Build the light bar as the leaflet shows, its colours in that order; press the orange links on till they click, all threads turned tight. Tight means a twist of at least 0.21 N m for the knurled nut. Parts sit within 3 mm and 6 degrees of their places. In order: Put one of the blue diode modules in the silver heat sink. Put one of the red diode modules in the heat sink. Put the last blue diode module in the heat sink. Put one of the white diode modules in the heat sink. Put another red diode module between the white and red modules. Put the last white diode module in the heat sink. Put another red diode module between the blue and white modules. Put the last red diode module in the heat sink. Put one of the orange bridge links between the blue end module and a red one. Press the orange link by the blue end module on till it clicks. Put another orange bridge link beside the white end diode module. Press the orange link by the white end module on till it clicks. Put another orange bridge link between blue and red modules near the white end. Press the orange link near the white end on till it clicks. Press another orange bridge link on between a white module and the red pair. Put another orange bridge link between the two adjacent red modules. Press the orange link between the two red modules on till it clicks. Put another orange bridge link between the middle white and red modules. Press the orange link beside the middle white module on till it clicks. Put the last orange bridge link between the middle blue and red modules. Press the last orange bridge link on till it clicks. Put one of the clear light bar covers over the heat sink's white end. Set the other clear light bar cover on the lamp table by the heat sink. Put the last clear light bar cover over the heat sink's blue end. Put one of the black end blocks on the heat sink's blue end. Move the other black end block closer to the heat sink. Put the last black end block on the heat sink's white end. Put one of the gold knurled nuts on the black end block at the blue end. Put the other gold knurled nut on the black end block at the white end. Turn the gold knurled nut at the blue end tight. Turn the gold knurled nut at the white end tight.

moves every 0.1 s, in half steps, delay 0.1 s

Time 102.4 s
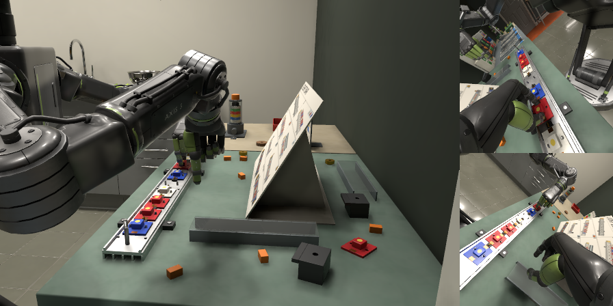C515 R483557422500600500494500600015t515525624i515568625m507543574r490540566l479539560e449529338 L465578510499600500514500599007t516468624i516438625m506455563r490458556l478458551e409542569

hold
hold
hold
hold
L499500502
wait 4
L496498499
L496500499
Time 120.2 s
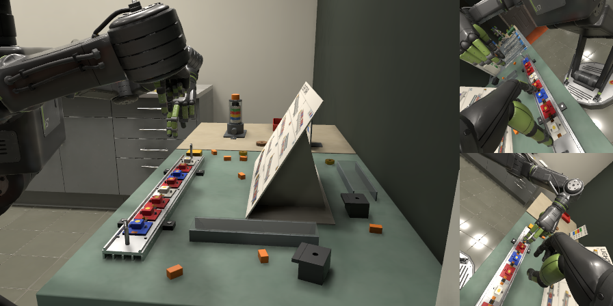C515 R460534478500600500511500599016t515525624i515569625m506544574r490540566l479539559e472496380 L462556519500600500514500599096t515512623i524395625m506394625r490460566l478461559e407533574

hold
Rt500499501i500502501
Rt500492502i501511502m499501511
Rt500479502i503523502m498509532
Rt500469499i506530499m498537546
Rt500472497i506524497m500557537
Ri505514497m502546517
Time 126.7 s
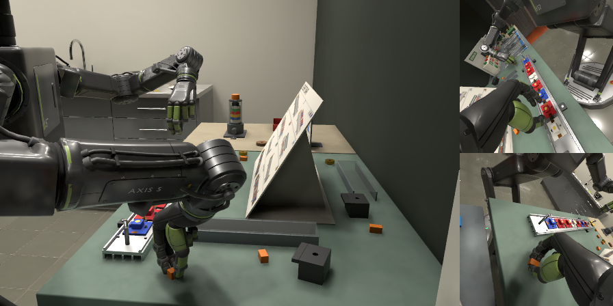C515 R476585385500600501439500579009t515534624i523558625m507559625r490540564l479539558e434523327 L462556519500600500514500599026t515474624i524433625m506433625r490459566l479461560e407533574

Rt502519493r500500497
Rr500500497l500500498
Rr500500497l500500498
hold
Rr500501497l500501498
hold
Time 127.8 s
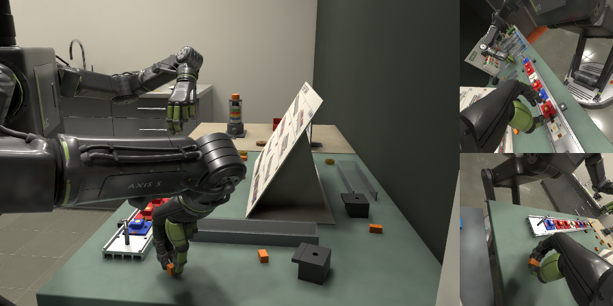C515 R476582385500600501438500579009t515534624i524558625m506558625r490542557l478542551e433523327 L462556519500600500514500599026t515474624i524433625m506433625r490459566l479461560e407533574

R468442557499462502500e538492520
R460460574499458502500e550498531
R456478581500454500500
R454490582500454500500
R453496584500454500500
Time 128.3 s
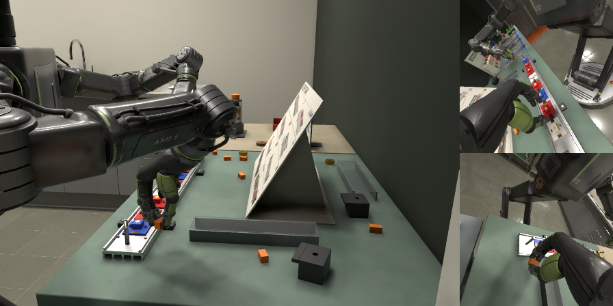C515 R467569400500600500415500552009t515534624i524558625m506558625r490542556l478542551e444523334 L462556519500600500514500599026t515474624i524433625m506433625r490459566l479461560e407533574

R453498584500456500500
R453506581502460501500
R458514572502468501500e551516569
R473522543500482500500e530512545
R490526515501492498500e510510516
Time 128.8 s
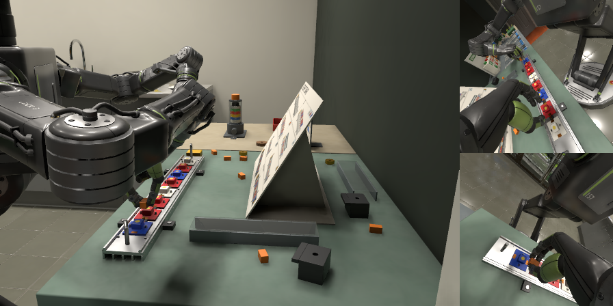C515 R455571423500600500401500515009t515534624i524558625m506558625r490542556l478542551e461527352 L462556519500600500514500599026t515474624i524433625m506433625r490459566l479461560e407533574

R497516500
R498504496
hold
hold
hold
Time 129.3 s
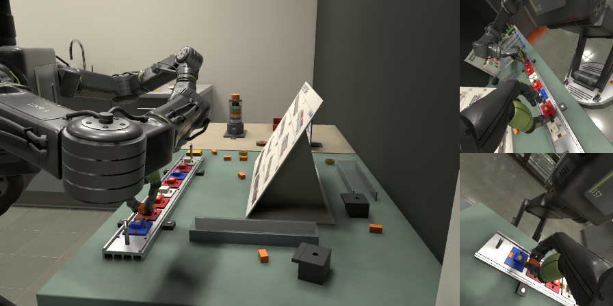C515 R454574425500600500401500512009t515534624i524558625m506558625r490542556l478542551e463529354 L462556519500600500514500599026t515474624i524433625m506433625r490459566l479461560e407533574

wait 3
R498500499
hold
hold
R498498499
R497500497500502500500
R497502495
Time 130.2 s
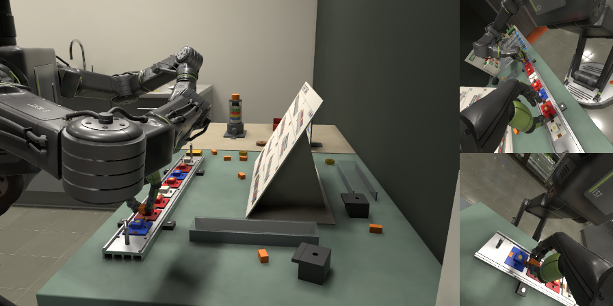C515 R454575424500600500401500512009t515534624i524558625m506558625r490542556l478542551e462529354 L462556519500600500514500599026t515474624i524433625m506433625r490459566l479461560e407533574

R497506495500502500500
R497508497
R497508500
R497510500
R498510499
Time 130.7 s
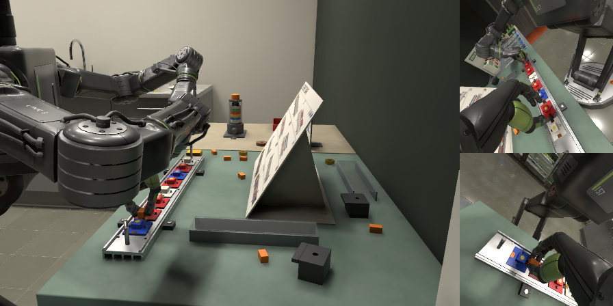C515 R454577424500600500401500513009t515534624i524558625m506558625r490542556l478542551e462530353 L462556519500600500514500599026t515474624i524433625m506433625r490459566l479461560e407533574

R498510499
R498510499
R498510499
R498510499
R498498499
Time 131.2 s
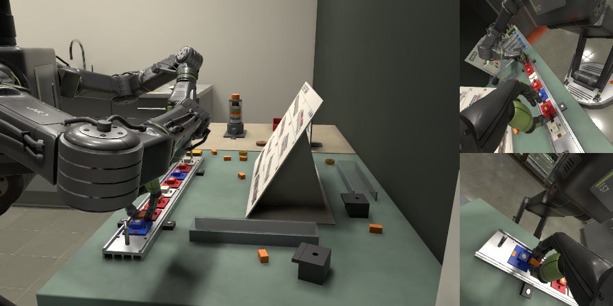C515 R454579424500600500401500513008t515534624i524557625m506558625r490542556l478542551e461531353 L462556519500600500514500599026t515474624i524433625m506433625r490459566l479461560e407533574

hold
R498500499
hold
hold
hold
R498500499500498500500t501513496i499493498m500494497
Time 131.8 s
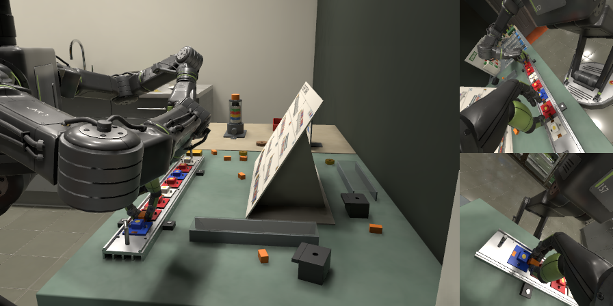C515 R454579424500600500401500513009t515534624i524557625m506558625r490542556l478542551e461531353 L462556519500600500514500599026t515474624i524433625m506433625r490459566l479461560e407533574

R500500497500496500500t500503499i500498499m500499499
R508500497500496500500t500498500i500501500m500502500
R517500496t500497500i500504500m500503500
R515500498t500493500i500507500m500506500r500500501l500500501
Ri499507499m500506499r500500503l500499504
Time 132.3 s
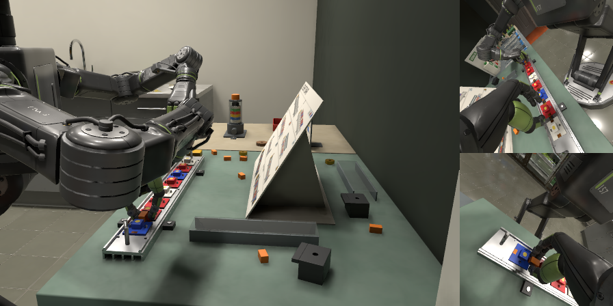C515 R455579424499600500401499511017t515531624i524563626m506564626r490542556l478542551e462531354 L461556519500600500514500599026t515474624i524433625m506433625r490459566l479461560e407533574

R501498498i499505499m500504499r500499503l500499503
R494494498r500498507l501498505
R494486498i500500499l500499503
R498480499i500498500m500499500r500500504l500500503
R507478498r500500502l500500502
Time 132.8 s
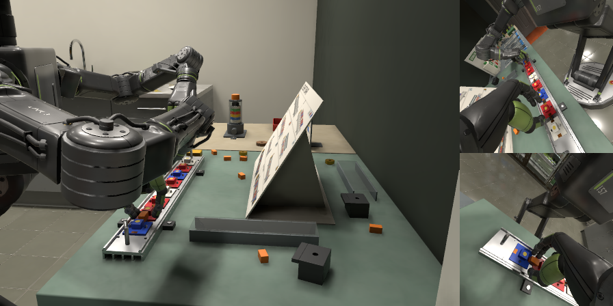C515 R456577424500600500401500511027t515526624i523569625m506569625r490540564l478540557e462531354 L462556519500600500514500599026t515474624i524433625m506433625r490459566l479461560e407533574

R515480498r500500502
R515492498
R511508496l501500501
R503514497
R498510499
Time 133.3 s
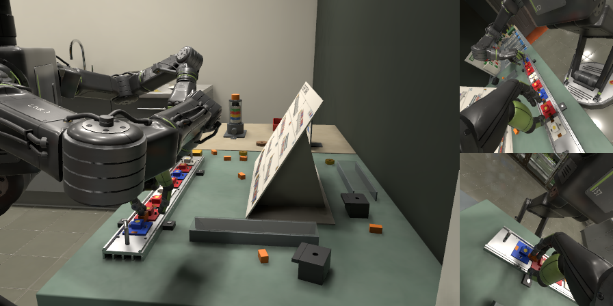C515 R459576423500600500401500511026t515526624i523567625m506568625r490540566l479540559e462530354 L462556519500600500514500599026t515474624i524433625m506433625r490459566l479461560e407533574

R500514500m500500501
R500518500i501501501l500499501
R501518498
hold
Ri501503502m500502502
hold
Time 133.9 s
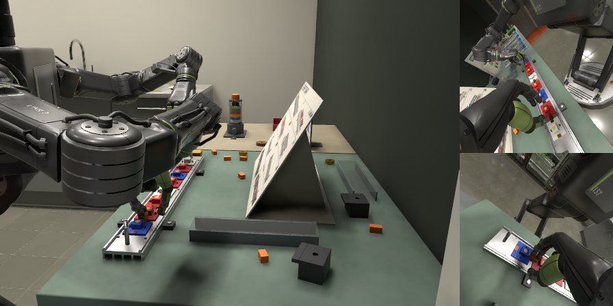C515 R459576423499600501401499511025t515526624i523566625m506566624r490540566l479539560e462530354 L461556519500600500514500599026t515474624i524433625m506433625r490459566l479461560e407533574

R501514498 L501496498
R501504498i501504501 L507490504
R501488498500504497500m500502502 L519482514500498500500
R501462498500522497500m500502501 L542482534500494500500
R501440498500542497500i500500499m500500499 L562488554500492500500
R504436498500554497500i499498499e478462462 L574494565500492500500
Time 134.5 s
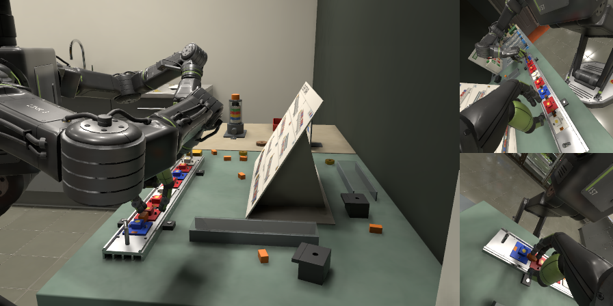C515 R460572423500600500402500518027t515526624i524569626m506569627r490540566l479539560e462529353 L467554523500600500511500599026t515474624i524433625m506433625r490459566l479461560e410532573

R510440498500560500500m500499499 L580500570501490498500
R518446497500560500500 L581510568501488498500
R527452497501560498500 L580524567501488498500
R535462496500562500500 L571548559501490498500
R544474496500562500500 L555572546501490498500
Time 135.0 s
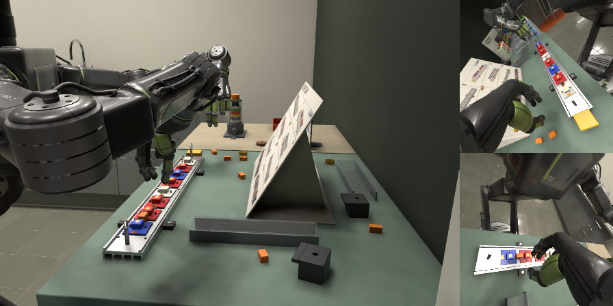C515 R464557423501600500426501567026t515526624i524567625m506568625r490540566l479539560e455521343 L489556542500600499501501600026t515474624i524433625m506433625r490459566l479461560e423528565

R549486495498562499500 L536588532503490500500
R552494495498560499500 L520590517503492500500
R555502495501558498500e485490487 L508570507
R554506496501552498500 L500542503501498498500
R538510496498536499500 L497518500
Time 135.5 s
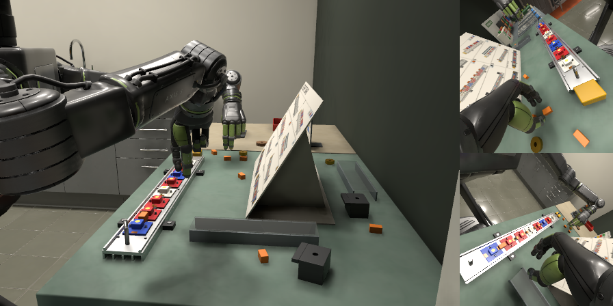C515 R478554422500600499476501597026t515526624i523567625m506568625r490540566l479539560e449518337 L498577550499600500494500600026t515474624i524433625m506433625r490459566l479461560e429533557

R517514499498520499500
R506510500
hold
hold
hold
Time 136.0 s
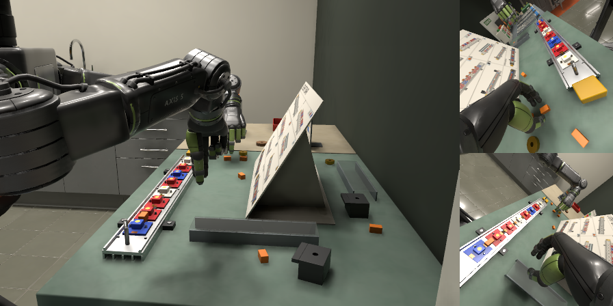C515 R484557421500600499494501600026t515526624i523567625m506568625r490540566l479539560e448519336 L498580550500600500494500600026t515474624i524433625m506433625r490459566l479461560e429534557

hold
hold
R497496503500502500500
hold
R497498500
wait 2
Le502492501
L498498499e499482504
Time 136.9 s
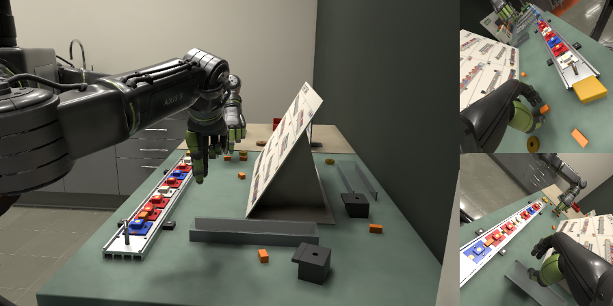C515 R484557421500600499495501600026t515526624i523567625m506568625r490540566l479539560e448519336 L498580550500600500494500600026t515474624i524433625m506433625r490459566l479461560e429534557

L498498499e500478506
Le502480504
Le500484503
L496498499e500478506
L497498497e503480503
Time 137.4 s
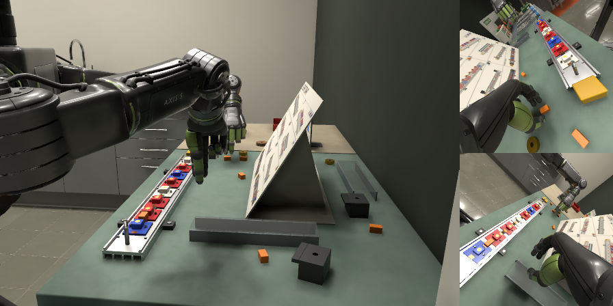C515 R484557421500600498495501600026t515526624i523567625m506568625r490540566l479539560e448519336 L498580550500600500493500600026t515474624i524433625m506433625r490459566l479461560e428529559

Le503480500
Le503478500
L497498500
hold
hold
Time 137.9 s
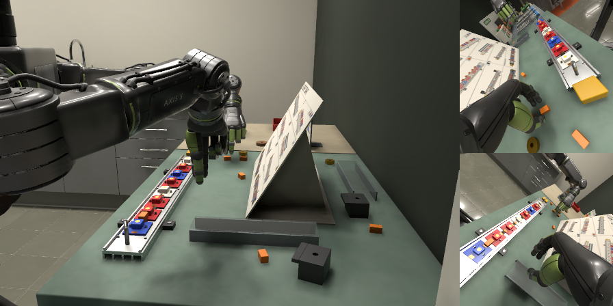C515 R484557421500600498495502600026t515526624i523567625m506568625r490540566l479539560e448519336 L498580550500600501493499600026t515474624i524433625m506433625r490459566l479461560e428524560

hold
L496502499
L493506496
L494512495498500499500
L495516496
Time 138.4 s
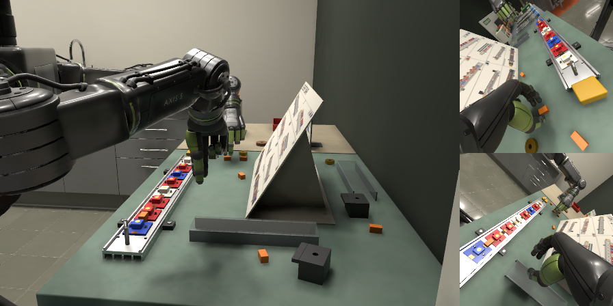C515 R484557421500600499495501600026t515526624i523567625m506568625r490540566l479539560e448518336 L497581550500600500493500600026t515474624i524433625m506433625r490459566l479461560e428524561

L497520497
L496520499
L496516499
L498508499500498500500
L500502500
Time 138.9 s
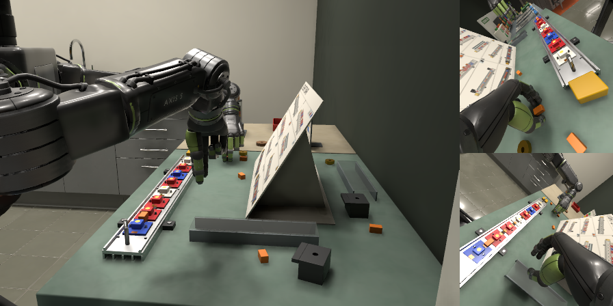C515 R484557421500600498495501600026t515526624i523567625m506568625r490540566l479539560e448519336 L497586550500600500493500600026t515474624i524433625m506433625r490459566l479461560e427527561

hold
hold
L497498500t500495500i500504500m500504500
L499496502500498500500
L499496502t500495500i500504500m500504500
Lt500496500i500505500m500504500
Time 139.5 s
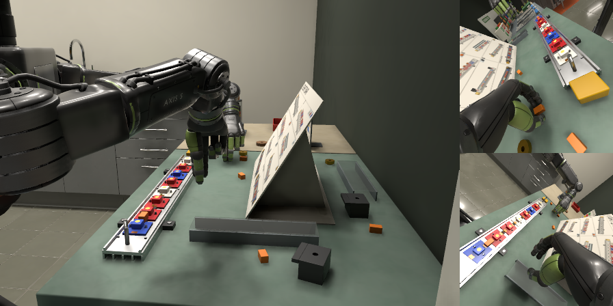C515 R484557421500600498495501600026t515526624i523567625m506568625r490540566l479539560e448519336 L497586550500600500492500600020t515471624i524436625m506436625r490459566l479461560e427527561

Lt500496500m500504500
Lt499496500i500505500m500504500
L497496500t499500500i500505500m500505500
Lt500496499i499502500m500501500
Lt501488496i498504498m500504498r500500498l500500498
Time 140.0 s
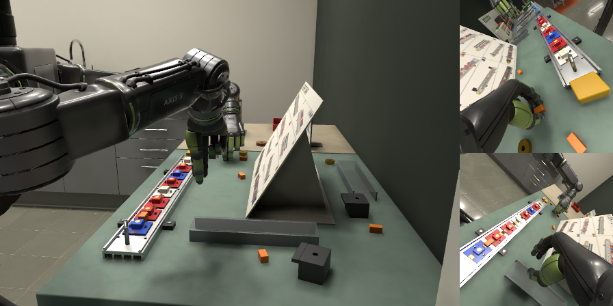C515 R484557421500600499495501600026t515526624i523567625m506568625r490540566l479539560e448519336 L497586550500600500491500600012t515467625i524441626m506440625r490459566l479461560e427527561

Lt503479493i498506497m500506496r500500497
Lt503479492i498509496m499509495l501500497
Lt502480493r500500497
Li499511496m499510496r500500497l501499497
Lr500500497
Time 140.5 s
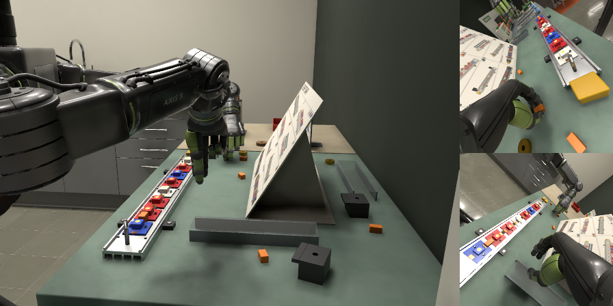C515 R484557421500600498495501600026t515526624i523567625m506568625r490540566l479539560e448518336 L497586550500600500491500600009t515465624i523441625m506441625r490460563l479461557e427527561

Lm500509496r500500497l500500498
L497496497r500500497l500500498
hold
hold
L497498500i498510497r500499498l500499498
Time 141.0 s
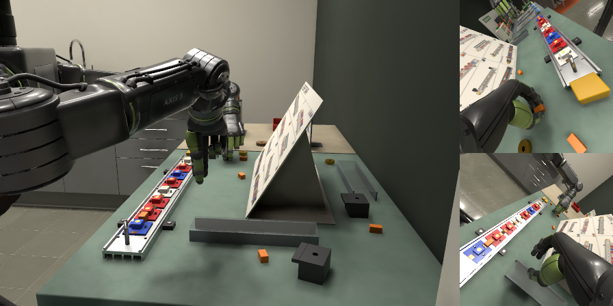C515 R484557421500600498495501600026t515526624i523567625m506568625r490540566l479539560e448518336 L497586550500600500491500600009t515465624i524441625m506441625r490460559l479460553e427527561

hold
L497490500
L497478500500498500500r499499499l500499499
L492458493500486500500
L482440484500468500500e448468547
